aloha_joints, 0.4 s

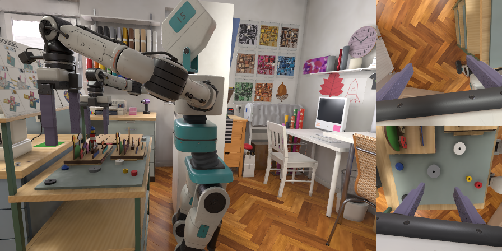R joints 94 8 -82 73 -88 99 -16, 500 -1 209, 0 0 -100, -99 15 0, 70. L joints 106 65 -84 87 96 -111 24, 458 418 288, 0 0 -100, 0 -100 0, 128. Torso joints 389. Base. Camera 205 993 416, -13 -98 -17, -99 13 4
[1.854, 1.127, -1.464, 1.515, 1.679, -1.940, 0.416, 1.00, 1.647, 0.134, -1.438, 1.268, -1.538, 1.728, -0.274, 0.54, 0.389, 0.000, 0.000, 0.000]

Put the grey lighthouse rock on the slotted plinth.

[1.854, 1.133, -1.463, 1.520, 1.679, -1.939, 0.414, 1.00, 1.649, 0.131, -1.438, 1.265, -1.537, 1.730, -0.274, 0.54, 0.389, 0.000, 0.000, -0.080]
